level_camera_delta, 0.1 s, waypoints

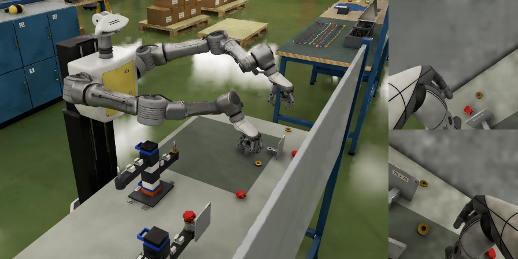R 244 852 1309, -1 100 0, 79 1 -62, 22, tips 15 24 122, 17 77 123, 7 47 80, -11 43 72. L 377 693 1419, -1 100 0, -87 -1 49, 23, tips 15 -24 122, 17 -78 124, 7 -47 80, -11 -44 71. Base. Camera 940, 1 50 87, 100 -1 0

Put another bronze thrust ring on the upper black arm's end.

R522514510500494498500t500500500i500500501r500500499 L499501500500500499501t500500500i500501500m500500499r500500499 B500500500
